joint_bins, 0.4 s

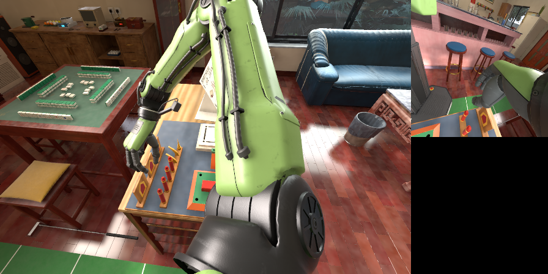R joints -42 130 104 51 77, 378 -269 286, -23 14 -96, 21 97 10, 27, tips 15 25 125, 24 67 126, 6 67 125, -10 40 67. Torso joints 814. Base. Head -62 46. Camera 71 -71 733, 34 -61 -72, -88 -48 -1

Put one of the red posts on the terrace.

128 128 128 128 128 70 128 128 128 128 128 128 128 128 128 128 128 128 108 128 128 128 128 128
